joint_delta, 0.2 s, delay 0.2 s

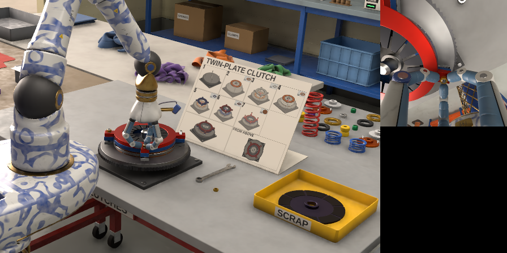R joints -30 30 -36 128 34 32 121, 412 -8 102, 0 0 -100, -89 -45 0, 17, tips 0 -17 132, 15 8 132, -14 8 132. Torso joints 594. Base. Camera -734 -1134 822, 71 60 -37, 66 -75 6

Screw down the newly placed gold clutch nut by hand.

R620467640502371470052507t500497501i503502501m497502501
